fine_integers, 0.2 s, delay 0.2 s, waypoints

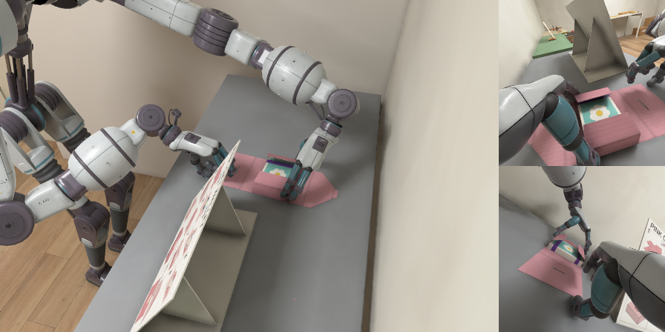R 595 -49 28, 40 -5 -92, 91 -11 40, 38, tips 22 18 145, 22 99 146, 8 54 93. L 809 3 32, -38 0 -92, 0 100 0, 119, tips 22 18 148, 30 -135 150, 6 -132 152. Base. Camera 956 -832 886, -23 68 -69, 95 30 -2
59531,-4893,2751,20953,18620,3833,3814,2216,1807,14481,2198,9896,14629,848,5427,9308,80879,287,3234,20,-27477,-33,11900,2173,1789,14841,3000,-13534,14990,596,-13154,15211,0,0,0

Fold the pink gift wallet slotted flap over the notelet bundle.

60732,-4744,2544,20949,18691,3839,4047,2229,1657,14526,2161,9893,14619,850,5432,9336,80895,304,3040,72,-27460,-19,11609,2147,1396,14932,2961,-12667,15259,598,-13132,15154,4,6,-4
